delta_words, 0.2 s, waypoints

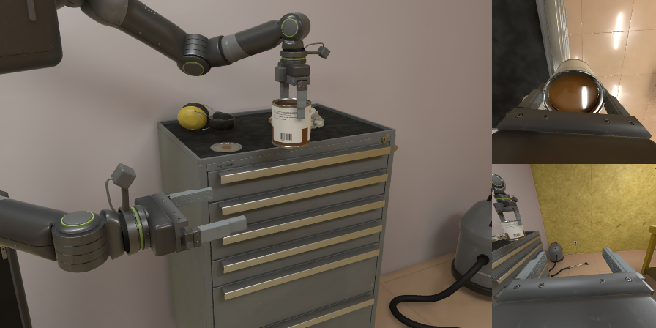R -43 298 621, 88 0 47, 47 0 -88, 110. L 120 259 1133, 0 100 -1, 28 -1 -96, 101. Camera 395, 0 34 94, 100 1 0

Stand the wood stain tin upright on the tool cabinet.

R right 0 tipaway 0 L left 16 up 4 away 53 tipaway 0 close 15
